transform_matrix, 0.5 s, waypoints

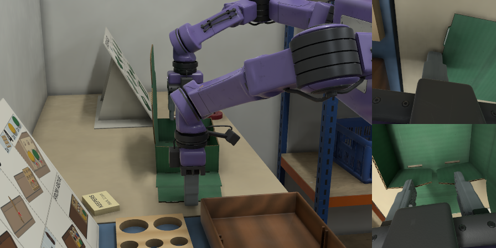R 498 -245 82, 1 0 -100, 100 8 1, 61. L 498 151 12, 0 0 -100, 3 -100 0, 0. Base. Camera 546 1136 484, -4 -95 -30, -100 4 0
right matrix: -0.079 0.997 0.014 0.498 0.997 0.079 0.003 -0.245 0.002 0.014 -1.000 0.082; gripper: 0.061
left matrix: 0.999 0.033 0.002 0.498 0.033 -0.999 -0.001 0.151 0.002 0.001 -1.000 0.012; gripper: 0.000
base: 0.000 0.000 0.000

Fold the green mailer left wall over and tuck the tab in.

right matrix: -0.078 0.997 0.004 0.498 0.997 0.078 0.006 -0.245 0.005 0.004 -1.000 0.073; gripper: 0.062
left matrix: 0.999 0.034 0.000 0.499 0.034 -0.999 -0.003 0.141 0.000 0.003 -1.000 0.031
